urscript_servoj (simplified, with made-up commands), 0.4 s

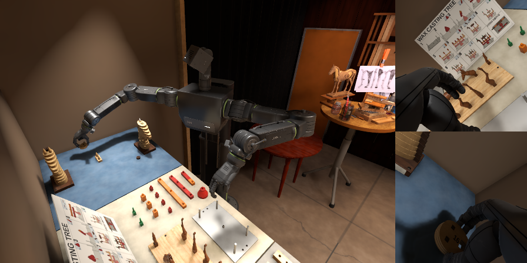R joints 94 91 -111 81 61 -46 44, 434 -666 79, -6 -9 -99, 77 -64 1, 38, tips 13 14 104, 20 65 105, 5 63 105, -8 34 49, -18 33 44. L joints 124 75 -118 113 90 -55 17, 502 300 231, 0 0 -100, -92 39 0, 53, tips 12 -7 105, 20 -72 105, 5 -72 105, -8 -33 55, -18 -33 50. Torso joints 739. Base. Camera 999 496 789, -75 -43 -51, -49 87 -2
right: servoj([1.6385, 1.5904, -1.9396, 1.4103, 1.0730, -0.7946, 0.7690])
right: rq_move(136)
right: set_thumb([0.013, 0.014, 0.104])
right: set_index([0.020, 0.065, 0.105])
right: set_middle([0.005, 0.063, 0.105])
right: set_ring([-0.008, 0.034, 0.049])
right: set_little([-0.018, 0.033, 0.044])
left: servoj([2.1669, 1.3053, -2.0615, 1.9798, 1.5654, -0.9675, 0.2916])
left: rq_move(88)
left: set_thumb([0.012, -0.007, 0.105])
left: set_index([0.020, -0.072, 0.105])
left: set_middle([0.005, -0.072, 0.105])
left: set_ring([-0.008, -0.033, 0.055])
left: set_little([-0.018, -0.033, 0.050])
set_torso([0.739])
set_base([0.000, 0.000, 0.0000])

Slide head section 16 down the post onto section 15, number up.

right: servoj([1.6628, 1.6086, -1.8961, 1.4277, 1.0873, -0.8555, 0.7251])
right: rq_move(183)
right: set_thumb([0.013, 0.023, 0.103])
right: set_index([0.019, 0.059, 0.104])
right: set_middle([0.005, 0.058, 0.104])
right: set_ring([-0.008, 0.034, 0.048])
right: set_little([-0.018, 0.035, 0.043])
left: rq_move(89)
left: set_thumb([0.012, -0.006, 0.105])
left: set_ring([-0.008, -0.034, 0.056])
left: set_little([-0.018, -0.033, 0.049])
set_base([0.000, 0.000, 0.0002])
